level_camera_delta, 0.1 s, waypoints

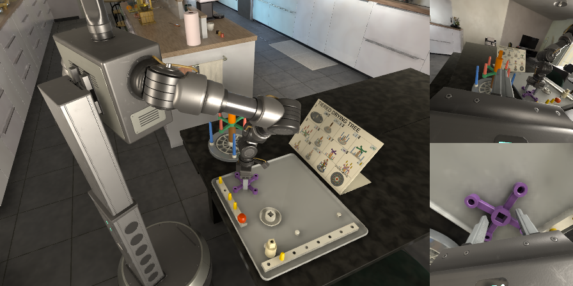R 97 930 836, 0 100 -1, -16 -1 -99, 60. L -208 665 1112, 100 0 4, 4 0 -100, 0. Base. Camera 1753, -3 64 77, 100 5 0

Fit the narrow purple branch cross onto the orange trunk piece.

R500506500500500500500 L500501499500500500501 B500500501
